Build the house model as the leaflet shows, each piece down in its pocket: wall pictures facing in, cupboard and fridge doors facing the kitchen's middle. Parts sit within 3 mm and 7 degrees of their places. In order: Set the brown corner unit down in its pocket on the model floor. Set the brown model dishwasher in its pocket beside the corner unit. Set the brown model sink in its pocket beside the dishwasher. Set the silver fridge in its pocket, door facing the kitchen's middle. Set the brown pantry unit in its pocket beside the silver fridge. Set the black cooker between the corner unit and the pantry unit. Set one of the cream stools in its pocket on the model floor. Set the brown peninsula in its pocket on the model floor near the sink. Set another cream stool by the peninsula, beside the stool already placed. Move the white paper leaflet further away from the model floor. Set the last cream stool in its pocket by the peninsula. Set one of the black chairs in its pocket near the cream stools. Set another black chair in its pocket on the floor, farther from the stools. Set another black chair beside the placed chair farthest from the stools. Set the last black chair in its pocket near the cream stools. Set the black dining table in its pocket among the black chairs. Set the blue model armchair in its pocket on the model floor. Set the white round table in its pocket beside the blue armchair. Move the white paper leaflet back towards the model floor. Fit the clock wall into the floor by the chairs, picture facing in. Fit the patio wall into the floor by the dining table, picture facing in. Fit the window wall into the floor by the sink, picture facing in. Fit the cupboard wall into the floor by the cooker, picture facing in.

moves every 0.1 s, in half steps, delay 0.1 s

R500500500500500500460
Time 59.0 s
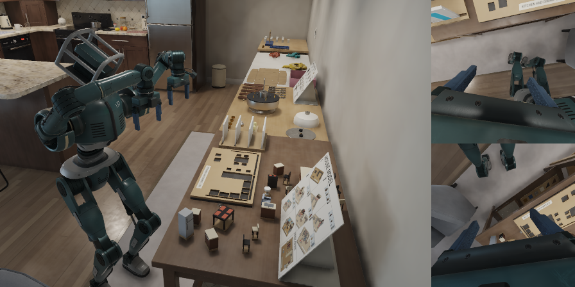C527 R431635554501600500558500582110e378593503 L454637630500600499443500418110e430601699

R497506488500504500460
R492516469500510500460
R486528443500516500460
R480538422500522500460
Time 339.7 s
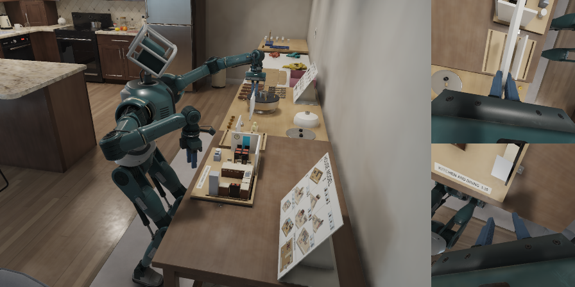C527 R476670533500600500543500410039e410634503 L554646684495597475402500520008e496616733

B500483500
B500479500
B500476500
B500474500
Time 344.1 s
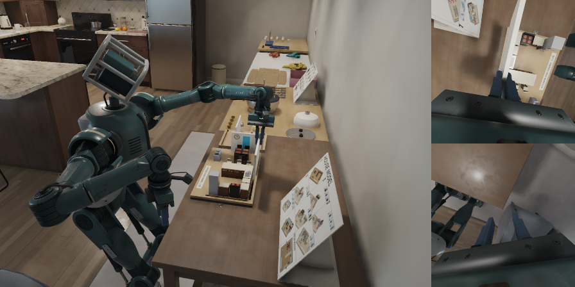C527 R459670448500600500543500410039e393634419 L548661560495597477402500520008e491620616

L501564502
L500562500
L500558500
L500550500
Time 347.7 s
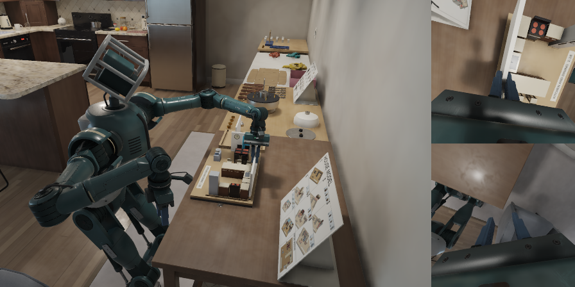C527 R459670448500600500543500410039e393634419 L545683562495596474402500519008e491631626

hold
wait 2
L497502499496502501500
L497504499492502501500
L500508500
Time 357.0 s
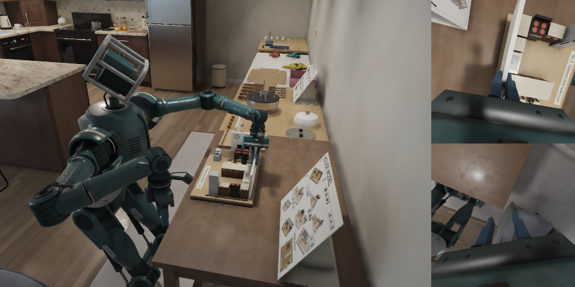C527 R459670448500600500543500410039e393634419 L545687563494595469402501520008e491633628

L498508494502500499500
hold
hold
L500506500
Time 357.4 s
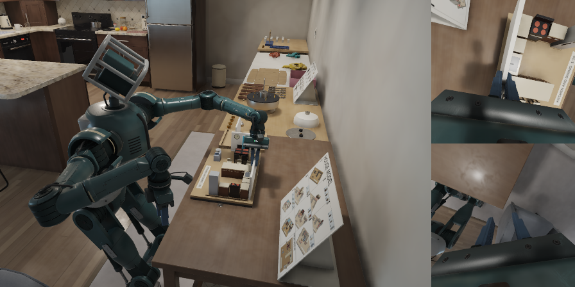C527 R459670448500600500543500410039e393634419 L545687562495596471402501520008e491633627

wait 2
L500496500
L500484500
L500474500
L500472500
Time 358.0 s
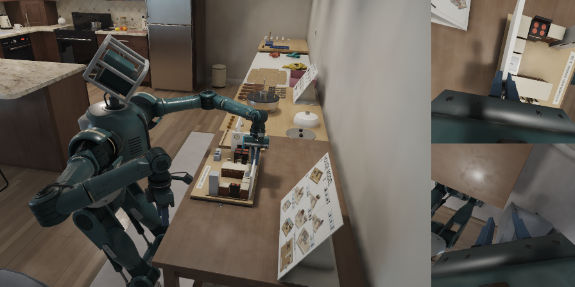C527 R459670448500600500543500410039e393634419 L545686562495596471402500520008e491633627

L500482500
hold
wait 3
L500500500497500499500
L501502502496500500500
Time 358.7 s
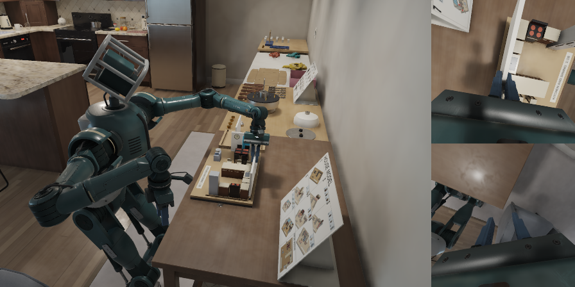C527 R459670448500600500543500410039e393634419 L545683562495596471402501520008e491631627

L501506502
L500510500498500501500
L500510500
L501510502
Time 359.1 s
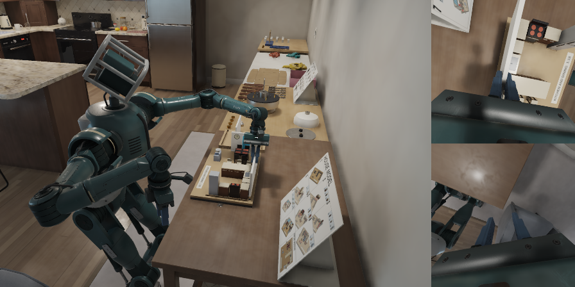C527 R459670448500600500543500410039e393634419 L545684562495595469402501520008e491632628

L501508504
L500506506
L501506504502500499500
L500508500
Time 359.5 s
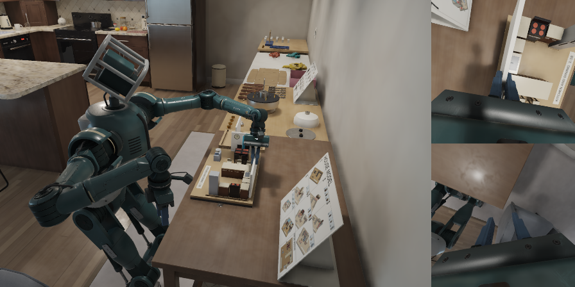C527 R459670448500600500543500410039e393634419 L545686562495595469402501520008e491633628

L499512496504500500500
L499510496
L499506496504500499500
hold
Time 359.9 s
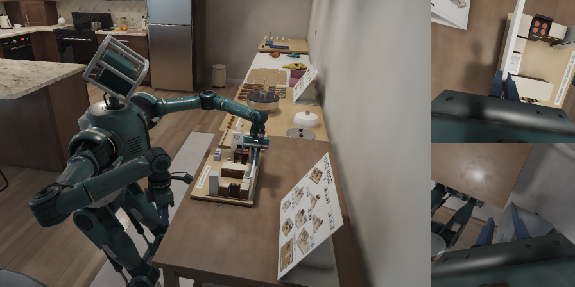C527 R459670448500600500543500410039e393634419 L545687562495595471402501520008e491633627

hold
hold
hold
L500504500500500500509
hold
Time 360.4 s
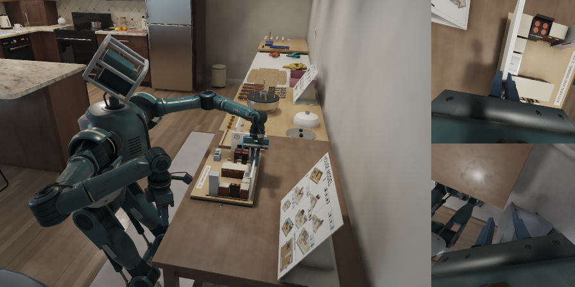C527 R459670448500600500543500410039e393634419 L545687562496596471402501520008e491633627

hold
hold
hold
hold
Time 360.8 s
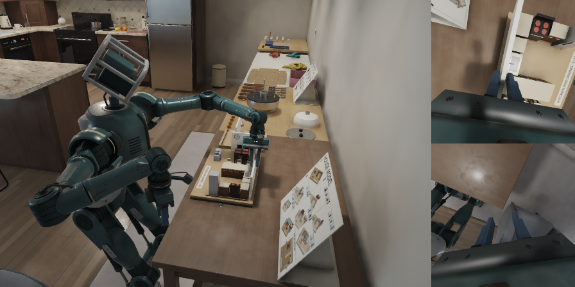C527 R459670448500600500543500410039e393634419 L545688562496596471402501520017e491633627

hold
L500476506
L503452514
L502428516
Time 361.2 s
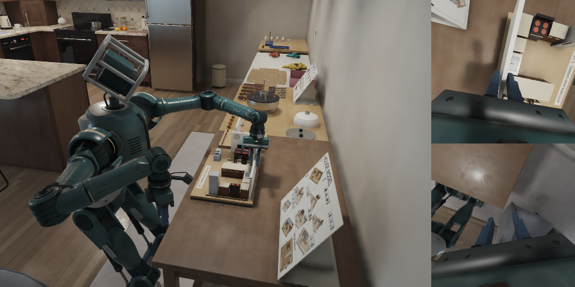C527 R459670448500600500543500410039e393634419 L545688562495596471402501520017e491633627

L500420522
L496434555506500500500
L493460591513500499500
L489484614516500498500e473480562
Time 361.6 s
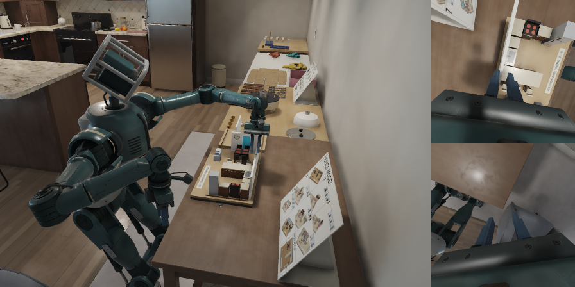C527 R459670448500600500543500410039e393634419 L545671569496596473402501520017e489626631

L489496620516500498500e468486566
L487500621516502498500
L488500623516500498500
L489500620518500497500
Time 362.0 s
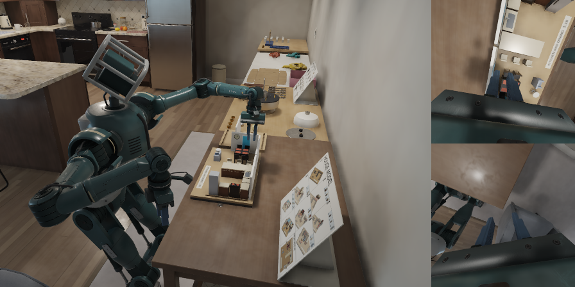C527 R459670448500600500543500410039e393634419 L543669593498599484402501520017e483623645

L489498620518500497500
L487498621516500498500
L488500623516500498500
L489500620516500498500
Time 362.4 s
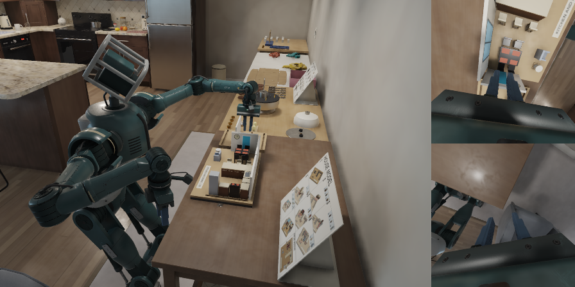C527 R459670448500600500543500410039e393634419 L541669616500600495402501520017e475624656

L489498620516500498500
L489498620518500497500
L487498621518500497500e463500532
L489498620516500498500
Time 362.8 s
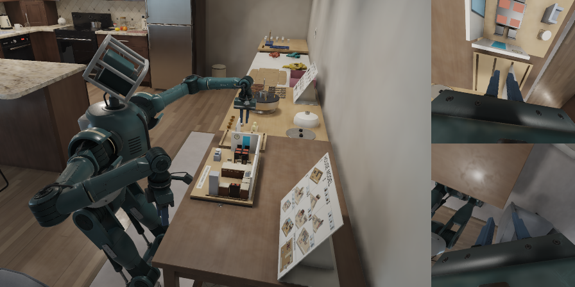C527 R459670448500600500543500410039e393634419 L538669645502600508402500520017e467626665

L489498620516500496500
L489500614516500496500
L490502605514500499500
L493510580513500499500
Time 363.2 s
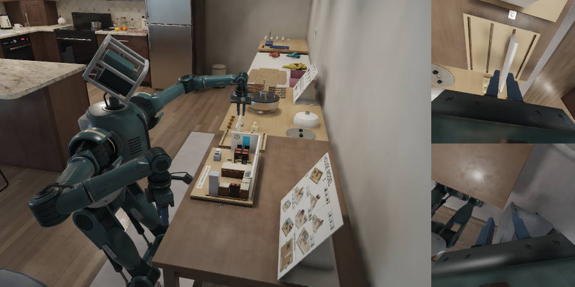C527 R459670448500600500543500410039e393634419 L536669670505598520402501521017e460627671

L496518551
L499514524504500499500
hold
L500500500
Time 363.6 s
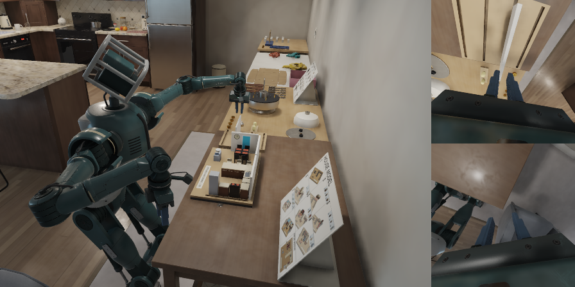C527 R459670448500600500543500410039e393634419 L535671683505597525402500521017e458629672

hold
hold
L502516506500500500507
L505532513
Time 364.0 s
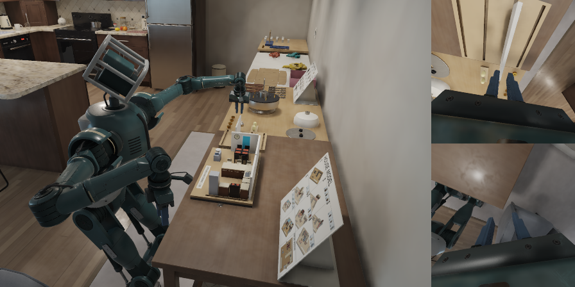C527 R459670448500600500543500410039e393634419 L535671683506597526402500521017e458629673

L507542517
L506544515
L505544513500502500500
L503544514
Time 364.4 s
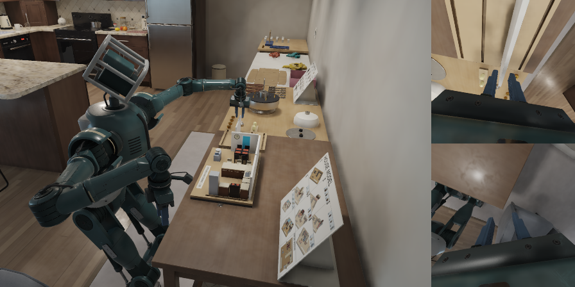C527 R459670448500600500543500410039e393634419 L536679686505597526402500521024e458631672

L503542512
L501536508
L501520504
hold
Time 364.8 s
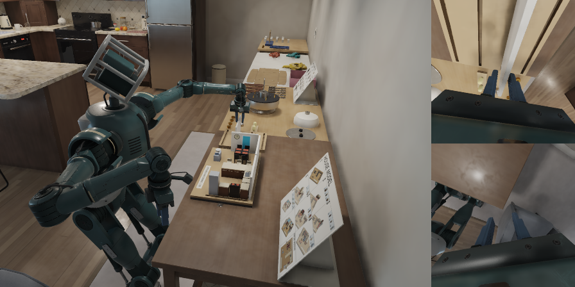C527 R459670448500600500543500410039e393634419 L537689688506597526402500521024e459633673

L500500500
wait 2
L500500500500500500494
hold
L500500500500500500494
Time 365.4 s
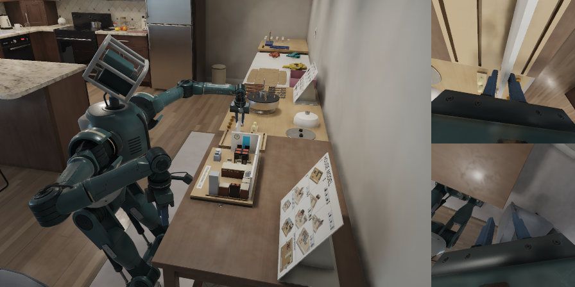C527 R459670448500600500543500410039e393634419 L537689688506597526402500521020e459634673

L500500500500500500494
L500500500500500500495
L500500500500500500496
L500500500500500500497
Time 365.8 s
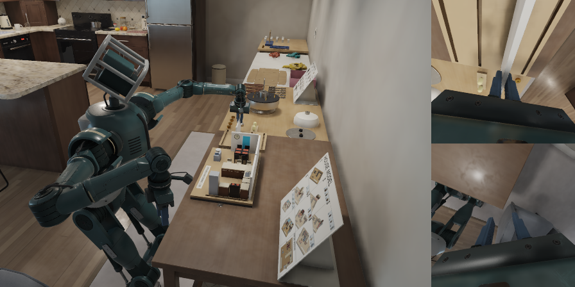C527 R459670448500600500543500410039e393634419 L537689688506597526402500521008e459634673

hold
hold
hold
L500474500
L500444500e501476497
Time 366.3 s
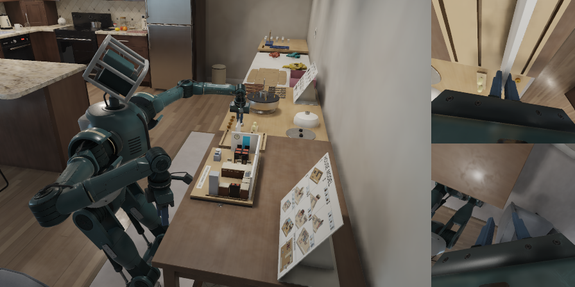C527 R459670448500600500543500410039e393634419 L537689688505597526402500521008e459634673

L500414500e502470495
L499398498
L499392498
L499388498
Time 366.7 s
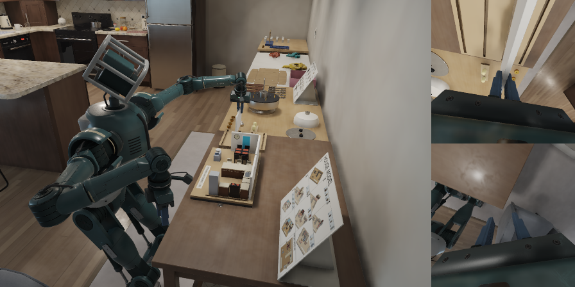C527 R459670448500600500543500410039e393634419 L537670688506597526402500522008e459628672

L499388498
L499392492498502501500
L497404465498508501500
L495418433498518501500
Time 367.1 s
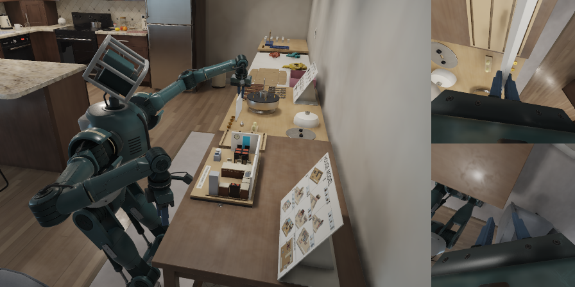C527 R459670448500600500543500410039e393634419 L537647687506597525403500523008e463620667

L494450403497526503500
L492482387497532503500e496492501
L491500379497534503500e496494501
L490502375495534504500
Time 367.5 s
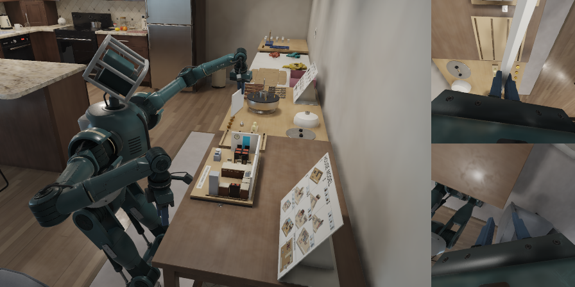C527 R459670448500600500543500410039e393634419 L535638669509597522408499539008e463616665

L490502371494534502500
L493502372496536501500e511480483
L492504374496536501500e513474478
L491502373496534501500e521478470
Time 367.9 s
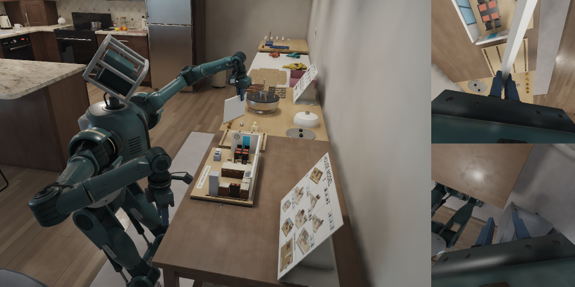C527 R459670448500600500543500410039e393634419 L533638640513598517423499564008e464614663

L491502373496534501500e527484464
L493502372496536501500e529484459
L491502373497536499500e531482453
L491500373497534499500e532482449
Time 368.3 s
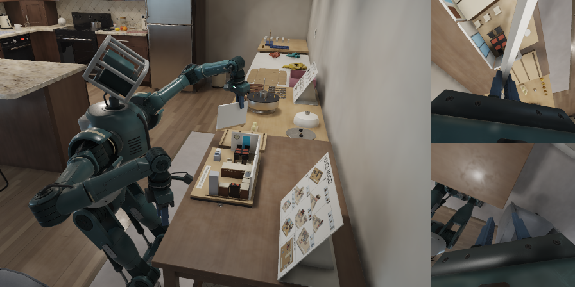C527 R459670448500600500543500410039e393634419 L531638612516598512442500581008e469609656

L492500374497534499500e532482444
L492500374497536499500
L492500374499536498500
L492500374499534498500
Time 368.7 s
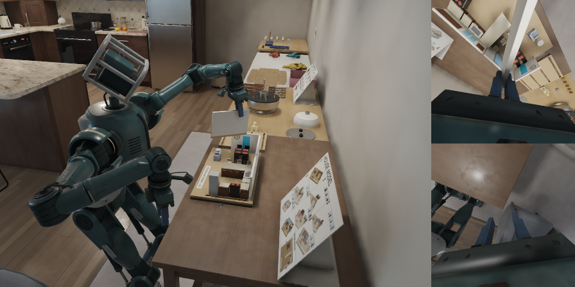C527 R459670448500600500543500410039e393634419 L528638586519598506464501593008e476605644

L492500374499534496500
L490500375500536496500
L490500375500536496500
L492500374500534496500e513488407
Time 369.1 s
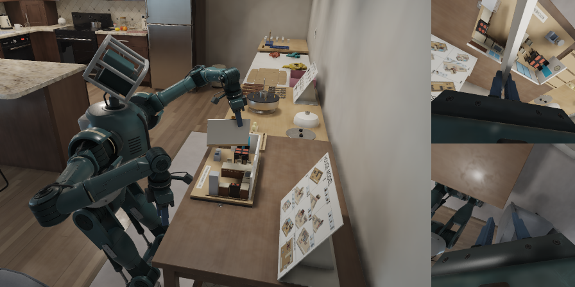C527 R459670448500600500543500410039e393634419 L526638562522597502486501599008e482603627

L492502376500534496500
L490508381502532495500
L492530402500526496500
L496552429500520496500
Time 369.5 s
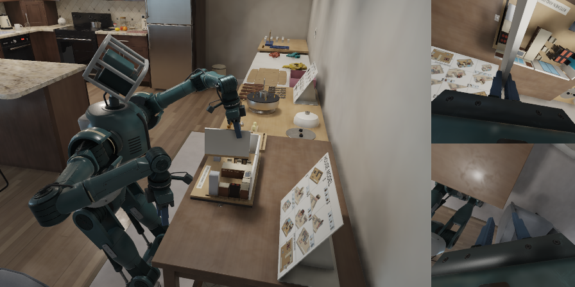C527 R459670448500600500543500410039e393634419 L524640533526597497513500599008e484602606

L500566461499512498500
L500568483499506498500
L500566496e516536507
L500564500
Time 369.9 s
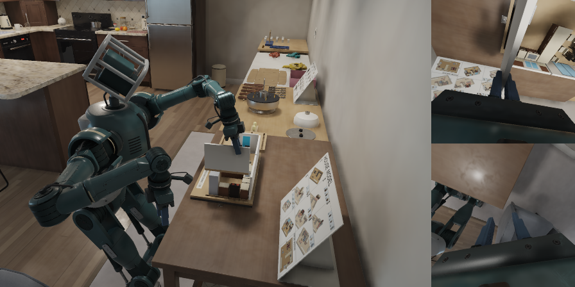C527 R459670448500600500543500410039e393634419 L523654526527596495521500598008e486607600

L501564502
L501564502
L498564501
L500562500
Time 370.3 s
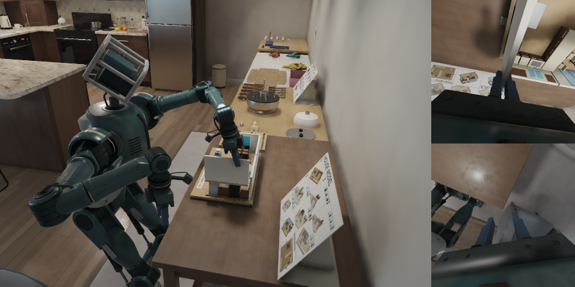C527 R459670448500600500543500410039e393634419 L523667526527596494521500598008e489614601

L500558500
L501550502
L500530500
hold
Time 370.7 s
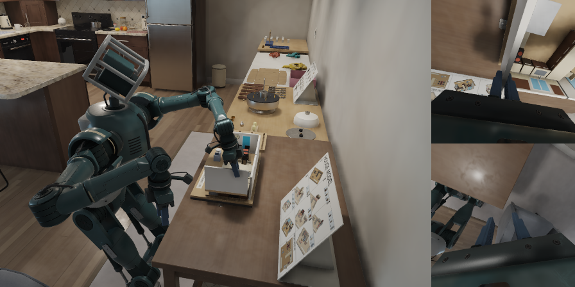C527 R459670448500600500543500410039e393634419 L523678526527596494521500598008e491620602

hold
hold
hold
L503510503498500507500
L507520506498500512500
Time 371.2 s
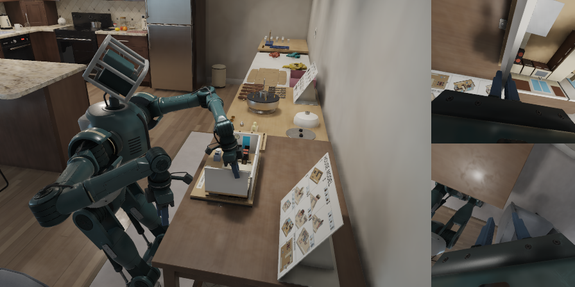C527 R459670448500600500543500410039e393634419 L523679526527596494521500598008e491621602

L509524505497500510500
L505518502500500504500
L501516502
L500514500501500502500
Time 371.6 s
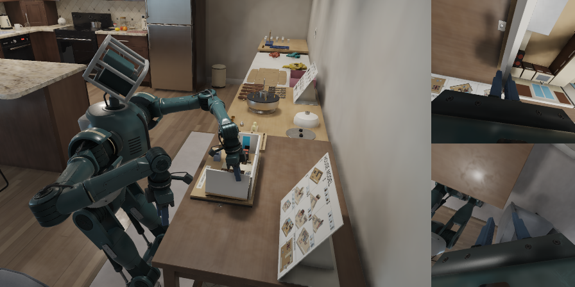C527 R459670448500600500543500410039e393634419 L525684527521598493520502598008e492624602

L504508499
L506504498
L502506499499500496500
L496508500498500494500
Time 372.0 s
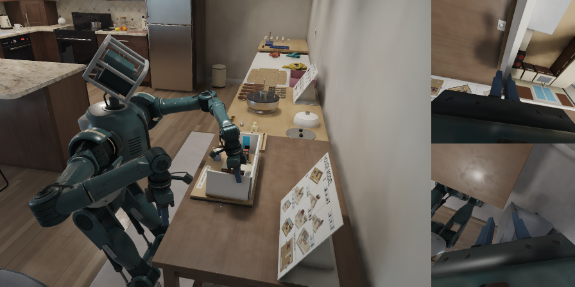C527 R459670448500600500543500410039e393634419 L526686527521598494520502598008e492625601

L494510500498500494500
L494508500499500496500
L496506500
hold
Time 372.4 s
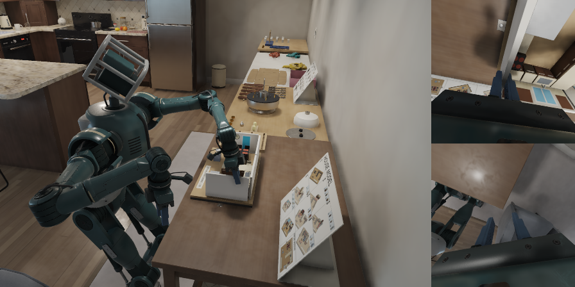C527 R459670448500600500543500410039e393634419 L525687527525596493520502598008e492625603

hold
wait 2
L498506501499500503509
hold
L500502500
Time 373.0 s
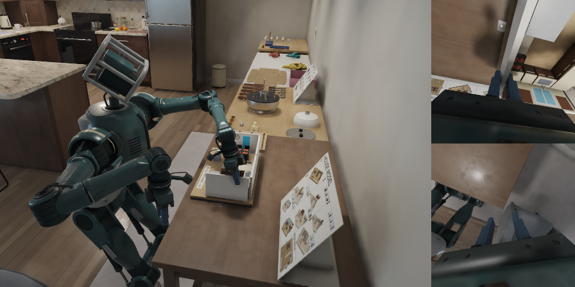C527 R459670448500600500543500410039e393634419 L524688527525597493520502598017e492625603

hold
hold
hold
hold
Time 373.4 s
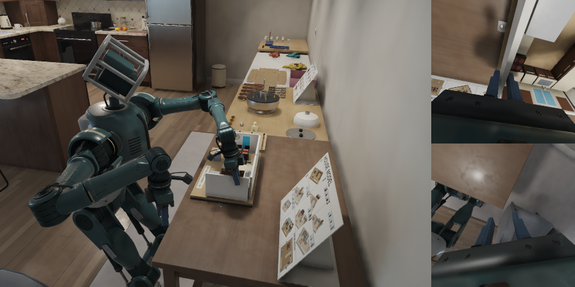C527 R459670448500600500543500410039e393634419 L524688527524597492520503598017e492626603

L496480501
L491458504
L484438504
L476430505502500499500
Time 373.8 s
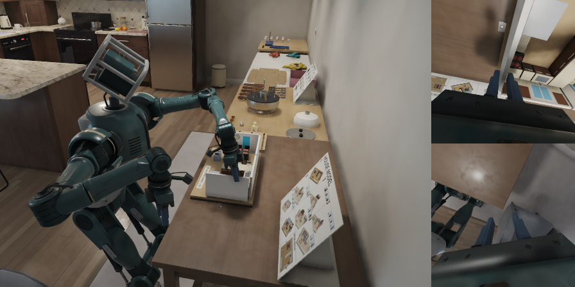C527 R459670448500600500543500410039e393634419 L523682527524597492520503598017e492624604

L452434510
L427446516
L415458518
L417466518500500500500e487464522
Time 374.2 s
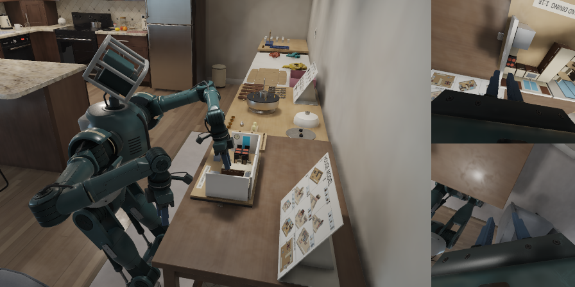C527 R459670448500600500543500410039e393634419 L511669530525597493520502598017e490616607

L430472513
L446478510
L472490507
L490498502
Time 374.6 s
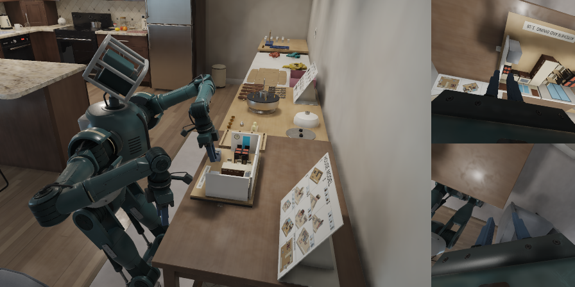C527 R459670448500600500543500410039e393634419 L498664533525597493520502598017e488609611

hold
hold
hold
hold
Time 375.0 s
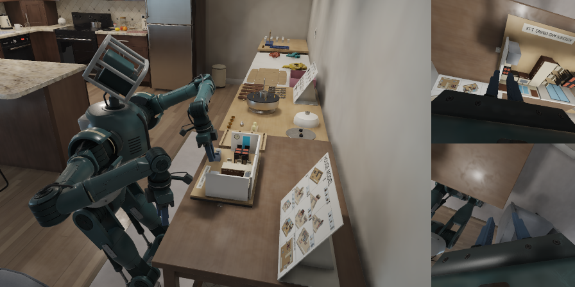C527 R459670448500600500543500410039e393634419 L497664533525597493520502598017e487609611

hold
hold
hold
hold
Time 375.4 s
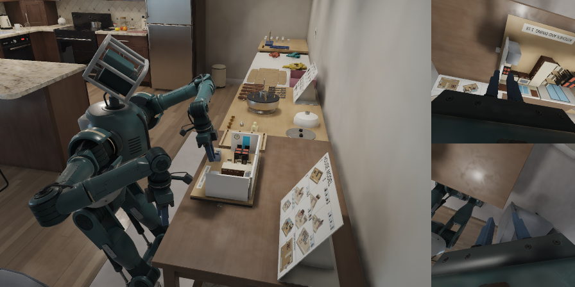C527 R459670448500600500543500410039e393634419 L497664533525597493520502598017e487609611

done
